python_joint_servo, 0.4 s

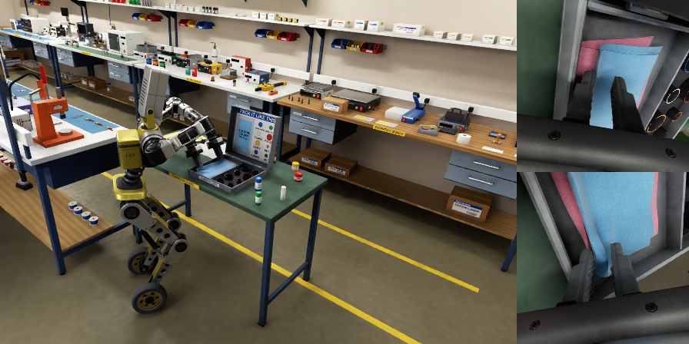R joints 111 -14 -112 100 100 -90 76, 322 31 48, 26 -43 -87, 45 -74 50, 19. L joints 105 48 -117 108 97 -42 86, 479 126 47, 26 -43 -87, 45 -74 50, 20. Torso joints 314. Base. Camera -137 -1950 1019, 35 83 -44, 93 -37 5
right.servo_j([1.939, -0.250, -1.955, 1.743, 1.749, -1.573, 1.334])
right.gripper.move(0.019)
left.servo_j([1.839, 0.840, -2.048, 1.878, 1.701, -0.737, 1.503])
left.gripper.move(0.020)
torso.move(0.314)
base.move(0.000, 0.000, 0.000)

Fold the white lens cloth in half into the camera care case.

right.servo_j([1.948, -0.257, -1.938, 1.737, 1.762, -1.586, 1.335])
left.servo_j([1.851, 0.860, -2.044, 1.892, 1.708, -0.751, 1.496])
